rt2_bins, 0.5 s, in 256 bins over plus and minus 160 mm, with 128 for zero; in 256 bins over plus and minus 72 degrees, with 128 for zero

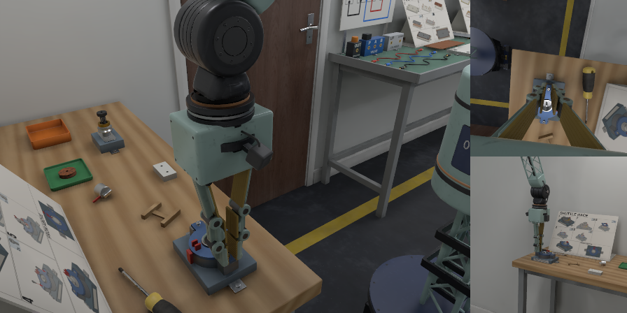R 820 -68 68, 0 0 -100, 100 1 0, 14. Base. Camera 1042 317 487, -47 -74 -49, -84 54 -2

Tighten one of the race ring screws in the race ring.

0 128 128 128 128 128 207 236 128 128 128
